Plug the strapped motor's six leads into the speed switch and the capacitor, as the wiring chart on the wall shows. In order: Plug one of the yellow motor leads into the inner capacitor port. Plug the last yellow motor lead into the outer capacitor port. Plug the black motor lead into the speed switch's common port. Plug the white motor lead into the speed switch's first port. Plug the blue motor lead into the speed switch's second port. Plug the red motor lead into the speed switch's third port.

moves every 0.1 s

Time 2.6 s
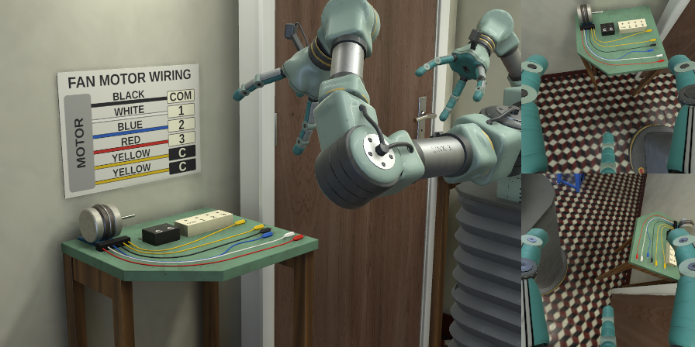C513 R608547658441563450438505578142t500418647i571541647m429541647e686564701 L510545572455567559551465579142t500582647i571459647m429459647e534553485

R502499500 L502498500
B503500501
B512501505
B524503511
B536504516
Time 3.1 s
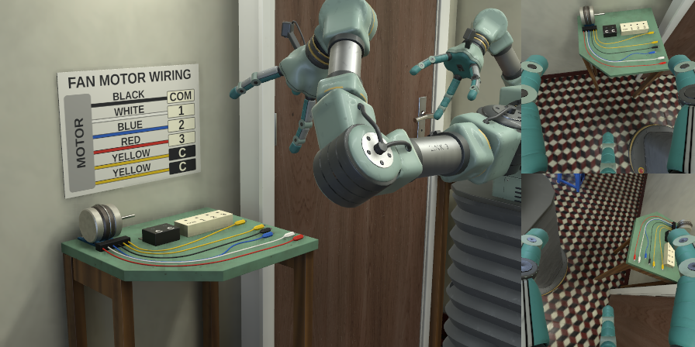C513 R604547661442563449436504577142t500418647i571541647m429541647e681564704 L507544572454567558549464580142t500582647i571459647m429459647e531552487

B545505520
L497501503 B551506523
B554506525
B553506524
B550506522
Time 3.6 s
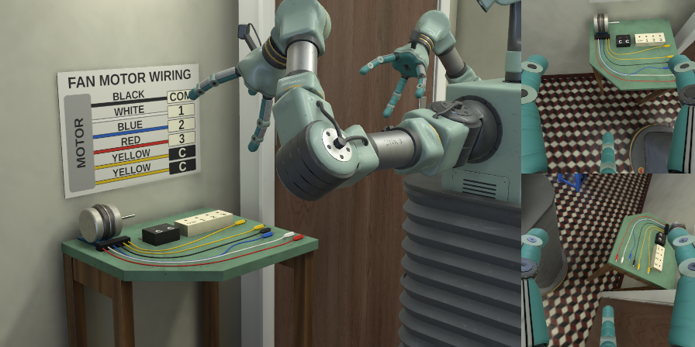C513 R576548677447563444430505571142t500418647i571541647m429541647e653564725 L487545581450567554542465583142t500582647i571459647m429459647e521553496

B544505520
B535504516
R503498498 B524503511
B511501505
hold
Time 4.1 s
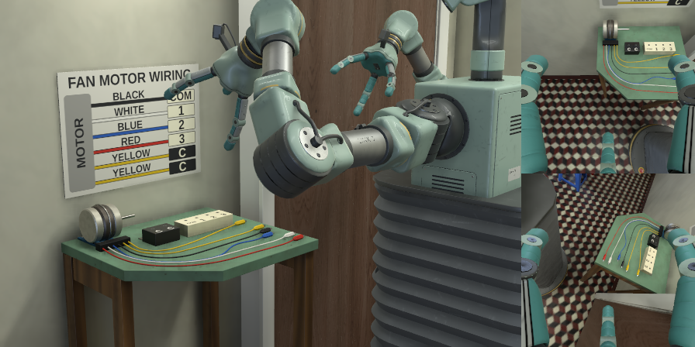C513 R562548683450564442427505568142t500418647i571541647m429541647e634564736 L477545583448568552539465585142t500582647i571459647m429459647e514553501

hold
hold
hold
hold
hold
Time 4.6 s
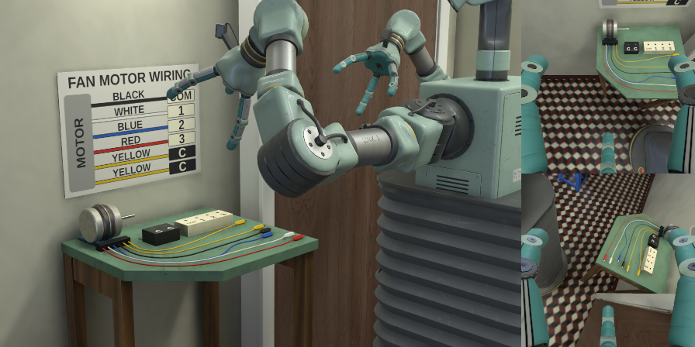C513 R563548683449563442427505569142t500418647i571541647m429541647e634564736 L478545583448567552539465585142t500582647i571459647m429459647e514553501

hold
hold
hold
hold
hold
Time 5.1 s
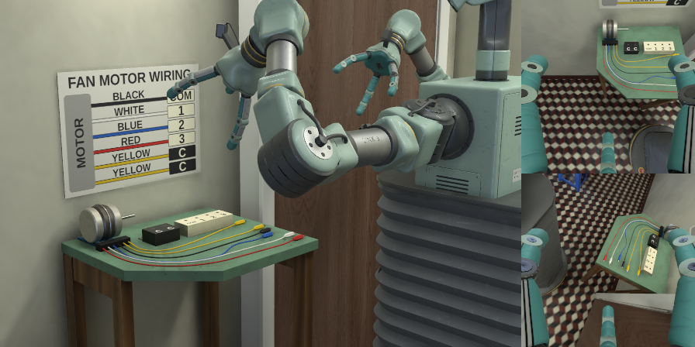C513 R564547683449563442427505569142t500418647i571541647m429541647e634564736 L478545583447567552539465585142t500582647i571459647m429459647e514553501

L496503507500501497500t500497500i498501500m502501500
L491507515499503494500t500489500i490506500m510506500
L484514526499505491500t500488500i490506500m510506500
L478519535498506488500t500490500i490506500m510506500
L473525543498506487500t500493500i491505500m509505500
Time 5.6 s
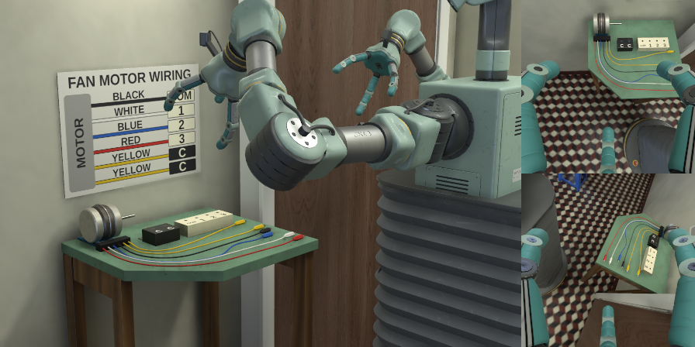C513 R563547683449563442427505569142t500418647i571541647m429541647e634564736 L472550592458573554539462584121t500569647i559466647m441466647e510551505

L470528549498506486500t500494500i490506500m510506500
L469531552499506487500t500495500i490505500m510505500
L469532554499506487500t500494500i490505500m510505500
L470533554499506487500t500493500i490506500m510506500
L472533555499506486500t500492500i490506500m510506500
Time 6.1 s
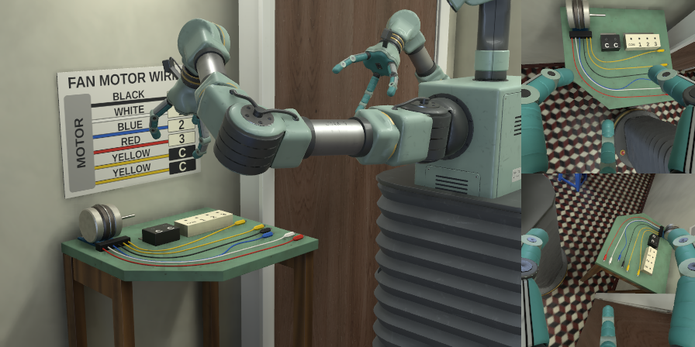C513 R563547683449563442427505569142t500418647i571541647m429541647e634564736 L460564614479581554538456581091t500559647i544474647m456474647e497549522

L474534555499506486500t500492500i490506500m510506500e471500555
L477535556498507486500t500492500i490506500m510506500e473502559
L480536556498507487500t500492500i489506500m511506500
L485536555499507487500t500491500i489506500m511506500
L492536552499506487500t500489500i489507500m511507500
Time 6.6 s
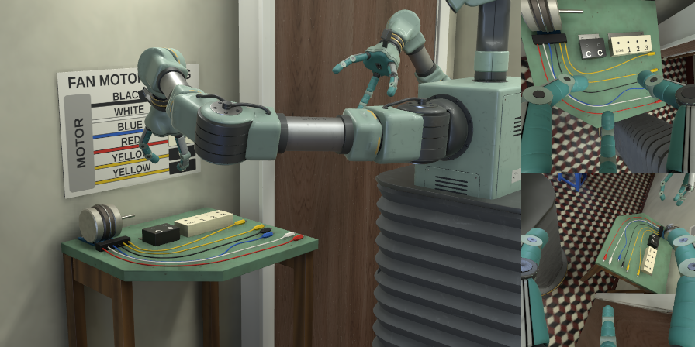C513 R563548683449563442427505569142t500418647i571541647m429541647e634564736 L451580637502585553537450579059t500545647i529483647m471483647e486550545

L498534548499506487500t500488500i489507500m511507500
L506529539498505488500t500487500i489507500m511507500
L511523531499505489500t500487499i494503499m506503499
L513516520499504491500t500487499i495503499m505503499
L512510513500503494500t500487500
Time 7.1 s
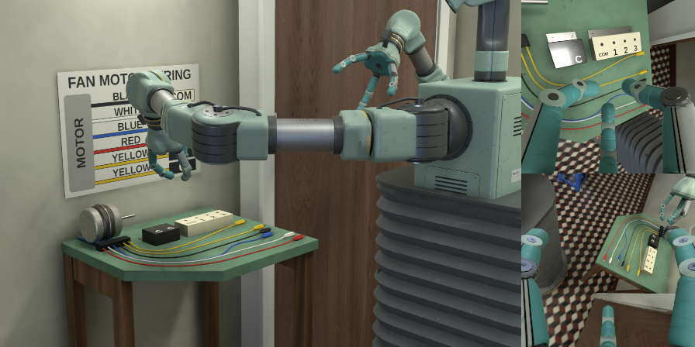C513 R563548683449563442427505569142t500418647i571541647m429541647e634564736 L454591651520584550534446577028t500525646i517490646m483490646e483554564

L508505506t500494497i489506495m511506495
L505502502500501499500t500499500i499500500m501500500
Lt500495498i495503497m505503497
L502498500t500484494i485509491m515509491
Lt500499501i502499502m498499502
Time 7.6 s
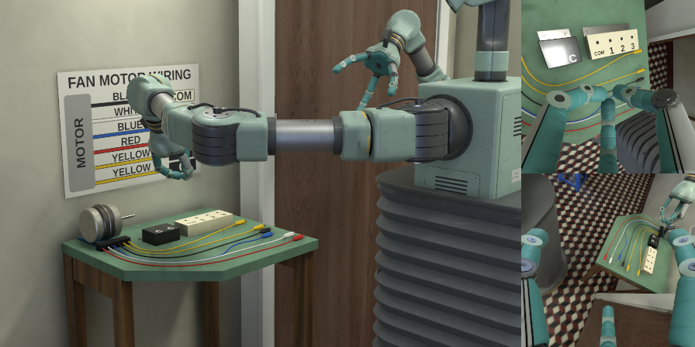C513 R563547683449563442427505569142t500418647i571541647m429541647e634564736 L456592652522584550534445577001t500511642i506497641m494497641e483555566

Lt500496498i494504497m506504497
Lt500507504i509494505m491494505
hold
L503497499
hold
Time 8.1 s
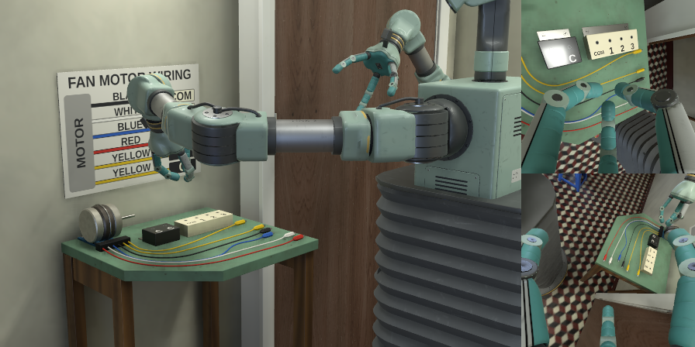C513 R563547683449563442427505569142t500418647i571541647m429541647e634564736 L456592652522584550534446577019t500518646i515492646m485492646e483555566

hold
Li501499500m499499500
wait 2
L507501504499501500500
L513504508499503501500
L523510515498506501500
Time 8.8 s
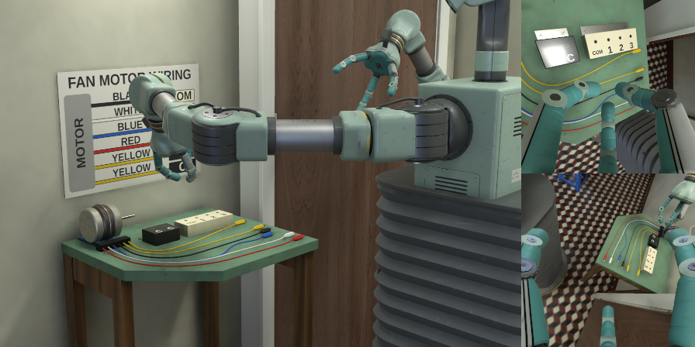C513 R563547683449563442427505569142t500418647i571541647m429541647e634564736 L457592653522584549535446577021t500518646i516491646m484491646e483555566

L530514519497508502500
L537518524497509502500
L541521526497509502500
L542523528497509502500
L542524528497510502500
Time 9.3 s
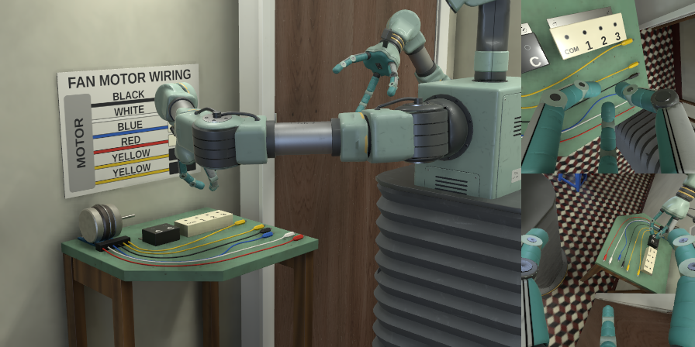C513 R563548683449563442427505569142t500418647i571541647m429541647e634564736 L472600663525587543545450574021t500518646i516491646m484491646e483559572

L542526528497510502500
L541527527497509502500
L538527526497509502500
L533526523497509502500
L527524519498509501500
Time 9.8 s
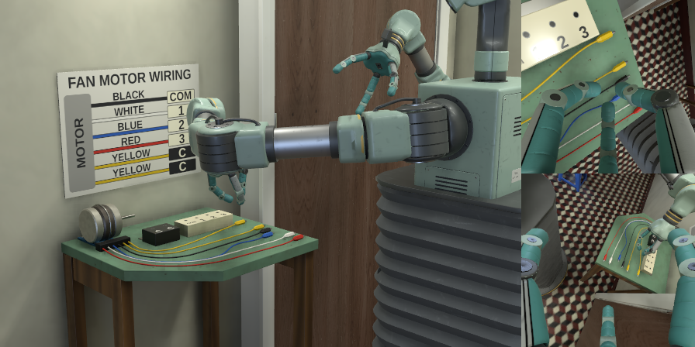C513 R564548683449563442427505569142t500418647i571541647m429541647e634564736 L488612673528589535556455569021t500518646i516491646m484491646e484564583

L520521514498508501500
L514517509498506501500
L509512506499504501500
hold
hold
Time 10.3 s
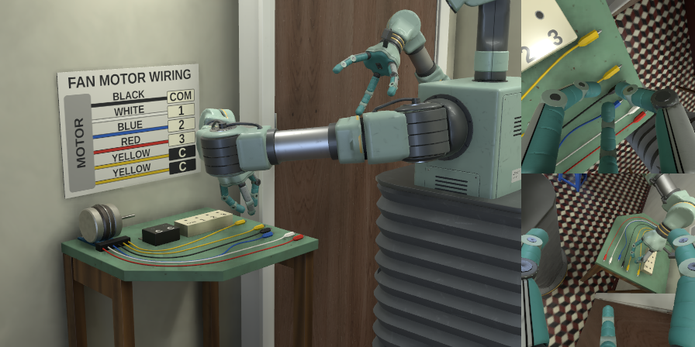C513 R564548683449563442427505569142t500418647i571541647m429541647e634564736 L494619678530590530563457565021t500518646i516491646m484491646e485567590

hold
L501499499
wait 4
L500499499
hold
hold
hold
L505502503497500503500
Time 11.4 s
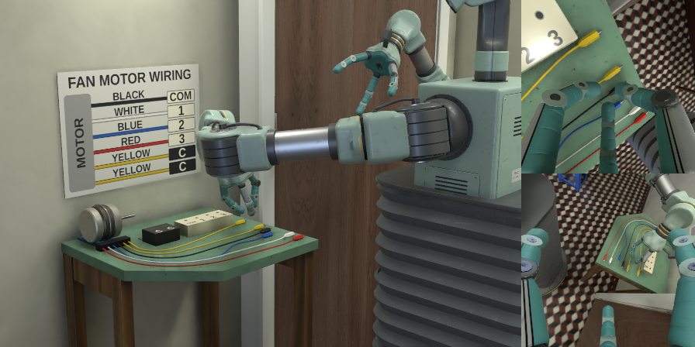C513 R564548683449563442427505569142t500418647i571541647m429541647e634564736 L493620678530590531563457565021t500518646i516491646m484491646e485567590

L509506507494500506500
L513510511491500509500
L513513512490500510500
L512515511490500510500
L509516508492500508500
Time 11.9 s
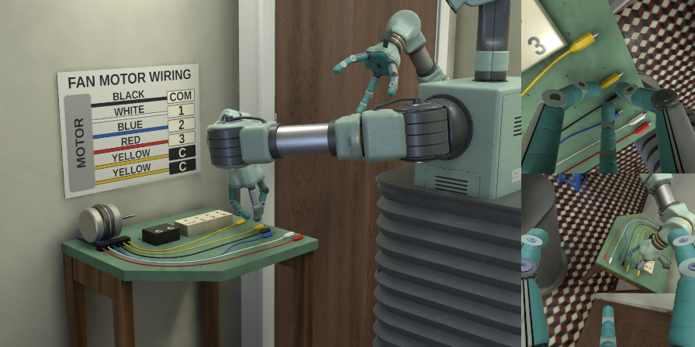C513 R564548683449563442427505569142t500418647i571541647m429541647e634564736 L497625682518596519567474570021t500518646i516491646m484491646e488565599

L506515505
L504514502
L502512500
L501509500
L501506499
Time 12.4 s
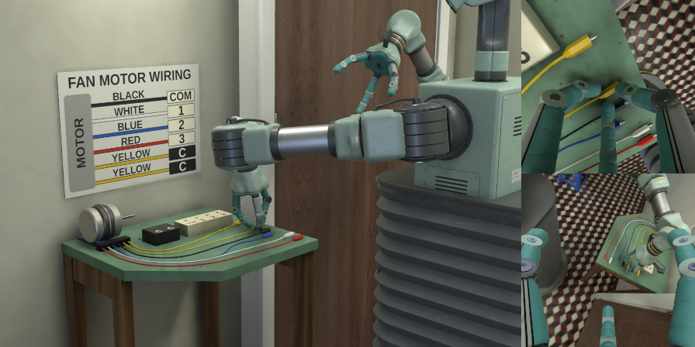C513 R564547683449563442427505569142t500418647i571541647m429541647e634564736 L498631683516597516567477570021t500518646i516491646m484491646e489567603

L501503499
L502501500
L503500501
L504500502
L504500502501500499500
